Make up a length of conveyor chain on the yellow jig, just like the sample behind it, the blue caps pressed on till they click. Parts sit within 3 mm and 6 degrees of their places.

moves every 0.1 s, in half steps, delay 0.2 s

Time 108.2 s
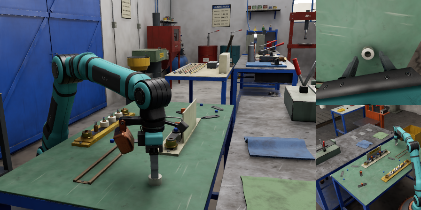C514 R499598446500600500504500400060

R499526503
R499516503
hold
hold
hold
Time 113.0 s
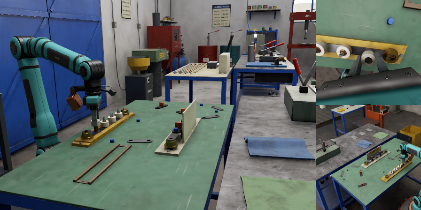C514 R434594552500600500504500400038

R498526501
R498516501
hold
hold
R498500501500502500511
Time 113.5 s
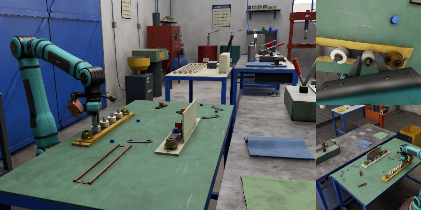C514 R434600552500600500504500400038

hold
hold
hold
R498494501
R500478500
R503460498
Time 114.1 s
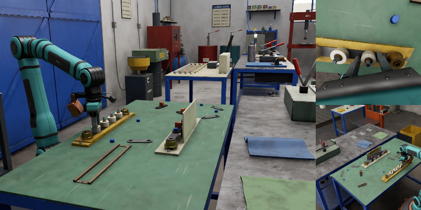C514 R434600552500600500503500400049

R520446491
R546446480500502500503
R580464466500506500500
R607484453500508500500
R622504447500508500500
